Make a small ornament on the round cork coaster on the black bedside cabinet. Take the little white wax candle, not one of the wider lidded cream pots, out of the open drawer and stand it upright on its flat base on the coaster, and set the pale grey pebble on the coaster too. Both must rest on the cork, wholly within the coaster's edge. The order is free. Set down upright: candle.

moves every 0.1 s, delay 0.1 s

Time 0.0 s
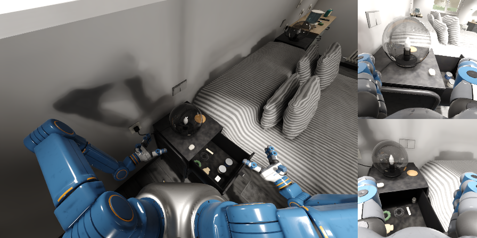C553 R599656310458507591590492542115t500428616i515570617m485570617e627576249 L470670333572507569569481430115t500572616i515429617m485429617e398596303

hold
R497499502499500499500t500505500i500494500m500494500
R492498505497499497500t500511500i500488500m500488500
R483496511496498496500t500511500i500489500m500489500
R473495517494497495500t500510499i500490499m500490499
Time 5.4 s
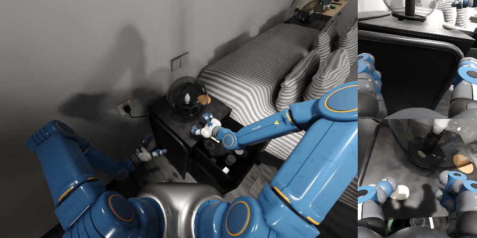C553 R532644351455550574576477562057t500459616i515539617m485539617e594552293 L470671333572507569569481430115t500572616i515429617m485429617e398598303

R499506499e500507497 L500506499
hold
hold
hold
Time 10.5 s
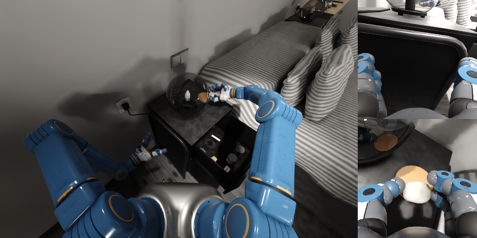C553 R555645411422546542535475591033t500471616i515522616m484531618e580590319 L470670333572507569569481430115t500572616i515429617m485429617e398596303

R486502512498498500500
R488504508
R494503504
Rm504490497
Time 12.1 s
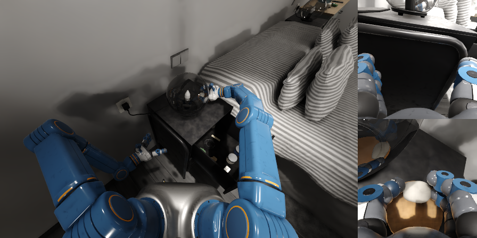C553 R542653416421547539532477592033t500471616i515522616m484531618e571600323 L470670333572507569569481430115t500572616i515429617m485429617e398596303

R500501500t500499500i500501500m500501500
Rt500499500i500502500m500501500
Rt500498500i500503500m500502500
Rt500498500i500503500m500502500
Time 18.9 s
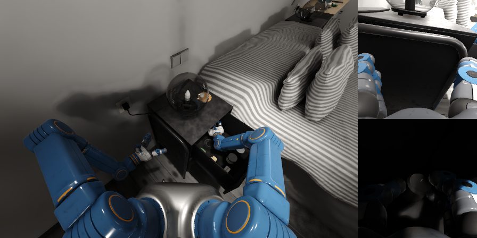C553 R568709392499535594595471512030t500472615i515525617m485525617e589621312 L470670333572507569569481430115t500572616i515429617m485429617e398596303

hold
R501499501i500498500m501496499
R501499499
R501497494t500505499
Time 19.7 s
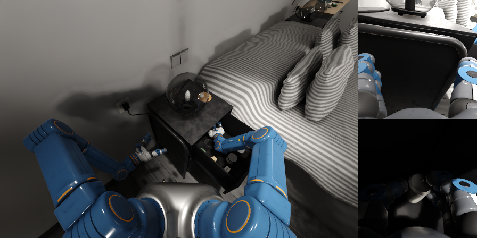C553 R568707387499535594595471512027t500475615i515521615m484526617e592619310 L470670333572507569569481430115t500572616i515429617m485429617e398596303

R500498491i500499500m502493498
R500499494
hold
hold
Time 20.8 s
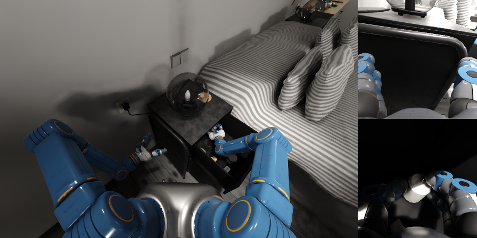C553 R568707383499535594595471512027t500474616i515521616m484526618e593618309 L470670333572507569569481430115t500572616i515429617m485429617e398596303

R500504500m502495498
R500503499t500503499
R500502499t500502499m502496499
Rt500501500m500499500
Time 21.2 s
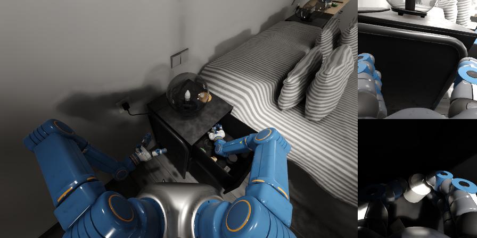C553 R568708383499535594595471512027t500474616i515521616m484526618e593619309 L470670333572507569569481430115t500572616i515429617m485429617e398596303

Rt500499500m500501500
Rt500499500i500502500m500501500
Rt500498500i500503500m500502500
Rt500497500i500504500m500502500
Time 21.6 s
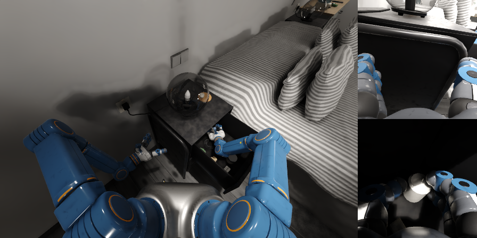C553 R568708383499535594595471512030t500473616i515522616m484528618e593620309 L470670333572507569569481430115t500572616i515429617m485429617e398596303

Rt500495500i500507501m500505500
Rm500503500
R500500500i500505501
Ri500504500
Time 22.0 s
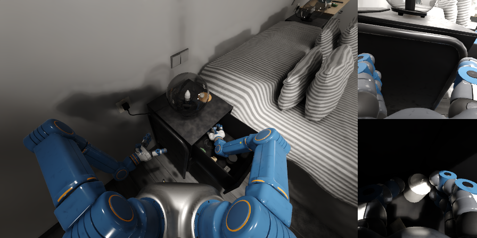C553 R568708383499535594595471512038t500469616i515528617m484531618e593620309 L470670333572507569569481430115t500572616i515429617m485429617e398596303

hold
R500500503i500502500
R501500506
R501499506
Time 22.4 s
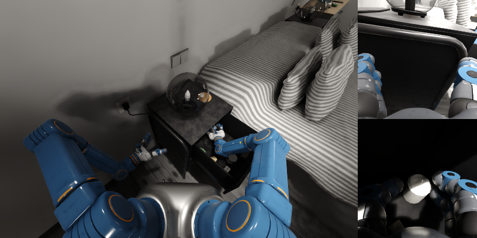C553 R568709384499535594595471512041t500468616i515531617m484531618e592620309 L470670333572507569569481430115t500572616i515429617m485429617e398596303

R500499504
hold
hold
Rt500503500i500498500m501496499
Rt500505500i500496500m501493499
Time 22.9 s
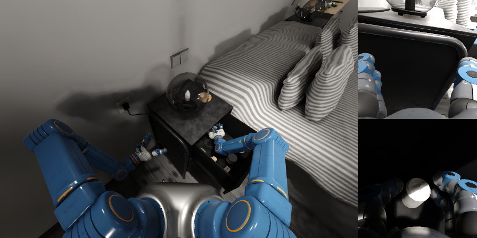C553 R568708385499535594595471512040t500468616i515531617m484531618e592620310 L470670333572507569569481430115t500572616i515429617m485429617e398596303

Rt500505500
Rt500505500i500496500
Rt500501500i500496500m500499500
Rt500502499i500499500m500498499
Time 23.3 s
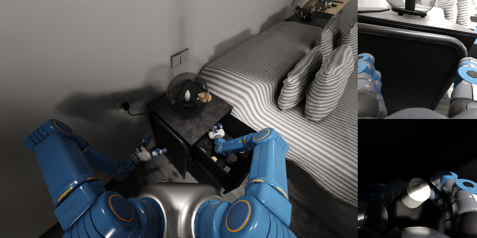C553 R568708385499535594595471512032t500472616i515527617m485526618e592620310 L470670333572507569569481430115t500572616i515429617m485429617e398596303

Rt500505498i500498499m500496498
Rt500507497i500497499m500494498
hold
Rt500506498i500497499m500493498
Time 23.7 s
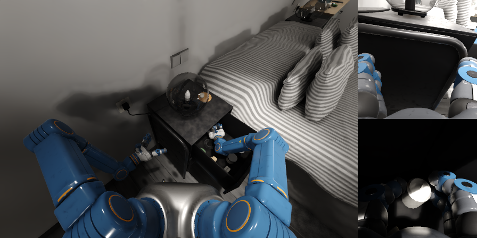C553 R568708385499535594595471512029t500474615i515524616m484526617e592620310 L470670333572507569569481430115t500572616i515429617m485429617e398596303

hold
Rm501492497
Rm501491497
hold
R500496497
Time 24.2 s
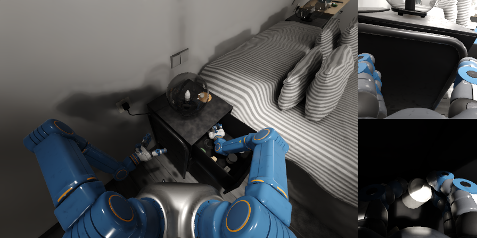C553 R568708385499535594595471512027t500475615i515522616m484526618e592620310 L470670333572507569569481430115t500572616i515429617m485429617e398596303

R501490492500499500500
R503480487499497500500
R505471483499495499500
R508463480499492499500e523460489
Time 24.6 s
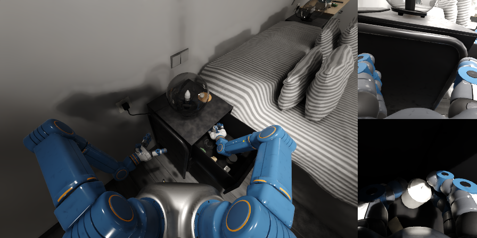C553 R569700380495536593594471516027t500475615i515522616m484526618e597611309 L470670333572507569569481430115t500572616i515429617m485429617e398596303

R511457478499490499500
R513453479499489499500m503492497
R513452481499487499500
R514451484499486499500
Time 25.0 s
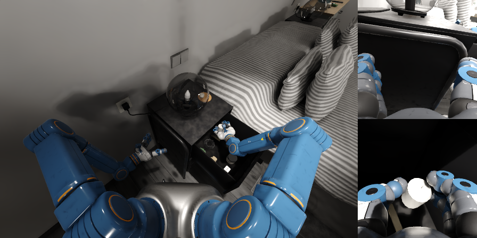C553 R574681371481538590590470532027t500475615i515522616m484526618e606589301 L470670333572507569569481430115t500572616i515429617m485429617e398596303

R515450487499486498500e511448473
R514450493499486498500e507452473
R512450499498486499500
R508452508498485500500
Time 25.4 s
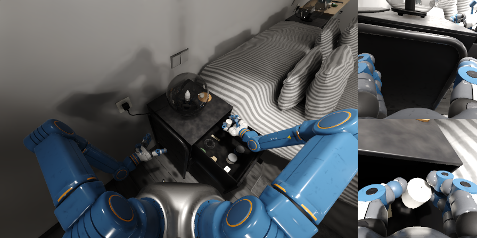C553 R580660368463540584581468550027t500475615i515522616m484526618e608568291 L470670333572507569569481430115t500572616i515429617m485429617e398597303

R504456517499485500500
R496463527500485500500
R488471536500486501500
R481480542500487501500
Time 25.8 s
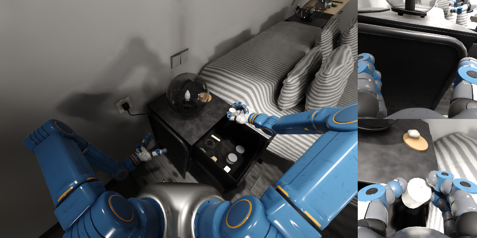C553 R579644379446541573568469567027t500475615i515522616m484526618e603561292 L470670333572507569569481430115t500572616i515429617m485429617e398597303

R477486545501487502500
R473492545501488502500
R471497545501489502500
R470500543501489503500
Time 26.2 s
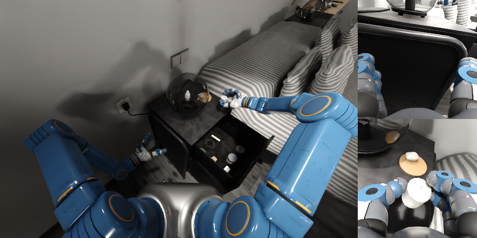C553 R567640399432539562554470578027t500475615i515522616m484526618e595570306 L470670333572507569569481430115t500572616i515429617m485429617e398597303

R471501540501489503500
R475502534501491502500
R480502526501493501500
R487501516501496501500
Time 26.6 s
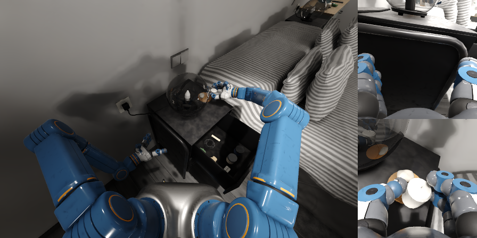C553 R556641413422536551543471586027t500475615i515522616m484526618e583588317 L470670333572507569569481430115t500572616i515429617m485429617e398597303

R493500509500498501500
R498499504t500504499m503491497
hold
hold
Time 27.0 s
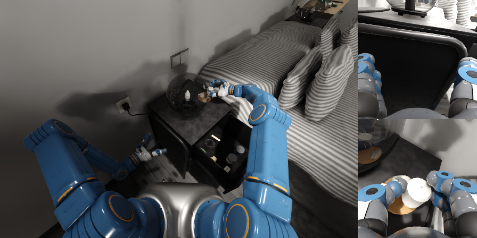C553 R554641416421536549541472587028t500474616i515522616m485526618e580593319 L470670333572507569569481430115t500572616i515429617m485429617e398597303

Rm503492497
Rm503493497
hold
R498503499t500504498i500501500
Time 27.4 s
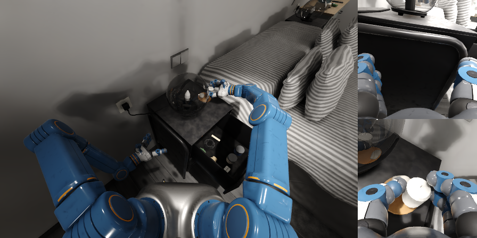C553 R554641416421536550542472586028t500474616i515522616m486526618e580593319 L470670333572507569569481430115t500572616i515429617m485429617e398597303

R496509499501500500500m501493498
R495514500t500504499
R497515500m501492497
R499512500t500505498i500499500
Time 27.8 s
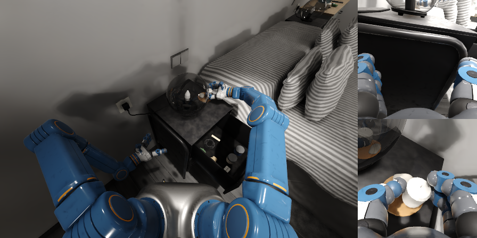C553 R553647416421535550542471586029t500474616i515523616m486526618e580596320 L470670333572507569569481430115t500572616i515429617m485429617e398597303

R500509499
R500505499t500503499m501496499
Rt500499500i500501500m501500500
Ri500502500m500501500
